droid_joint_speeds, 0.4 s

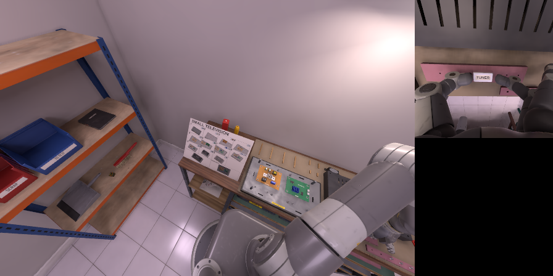R joints 25 60 -36 94 36 48 -8, 426 -461 882, 0 -4 -100, 2 -100 4, 44, tips 0 -35 158, 30 124 158, 0 33 160, -30 124 157. Torso joints 879. Base. Head 28 52. Camera 6 192 1742, 54 29 -79, 47 -88 0

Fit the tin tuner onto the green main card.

[0.00, 0.00, 0.00, 0.00, 0.00, 0.00, 0.00, 0.78, 0.000, 0.005, 0.000, 0.000, 0.000, 0.000, 0.000, -0.019, 0.000, 0.000, 0.000, 0.000, 0.000, 0.000, 0.000, 0.000, 0.00, 0.00]
